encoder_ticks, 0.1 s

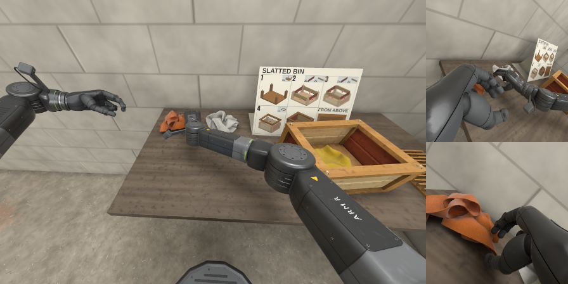R joints 86 -7 -91 53 8 -47 82, 722 153 32, 55 14 -83, 80 21 56, 36, tips 15 21 124, 23 72 125, 6 72 126, -10 40 66, -21 39 59. L joints 89 60 -66 52 146 -81 -3, 576 365 200, -27 -87 -41, -96 29 0, 27, tips 15 -26 125, 24 -68 125, 6 -68 125, -10 -40 66, -21 -39 60. Torso joints 184. Base. Head 3 35. Camera 163 8 468, 71 4 -71, 5 -100 -1
3027,1969,1010,2652,2135,1519,2986,36,15,21,124,23,72,125,6,72,126,-10,40,66,-21,39,59,3059,2729,1295,2638,3708,1126,2012,27,15,-26,125,24,-68,125,6,-68,125,-10,-40,66,-21,-39,60,184,0,0,2048,2080,2451

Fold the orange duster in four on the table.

3026,1956,1012,2620,2137,1537,2981,36,15,21,124,23,72,125,6,72,126,-10,40,66,-21,39,59,3059,2729,1295,2638,3708,1126,2012,27,15,-26,125,24,-68,126,6,-68,126,-10,-41,66,-21,-39,60,184,0,0,2048,2082,2450
